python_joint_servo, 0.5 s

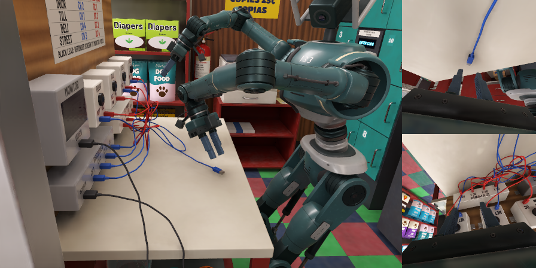R joints 130 38 -120 100 -91 63 -118, 572 -186 248, 57 -1 -82, 2 100 0, 50. L joints 101 18 -117 88 -66 100 17, 398 149 63, -40 41 -82, -72 -70 1, 29. Torso joints 401. Base. Camera 517 938 456, -8 -92 -38, -100 7 4
right.servo_j([2.261, 0.665, -2.103, 1.740, -1.590, 1.091, -2.062])
right.gripper.move(0.050)
left.servo_j([1.765, 0.317, -2.042, 1.537, -1.158, 1.753, 0.305])
left.gripper.move(0.029)
torso.move(0.401)
base.move(0.000, 0.000, 0.000)

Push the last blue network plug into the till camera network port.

left.servo_j([1.741, 0.310, -2.054, 1.530, -1.186, 1.734, 0.290])
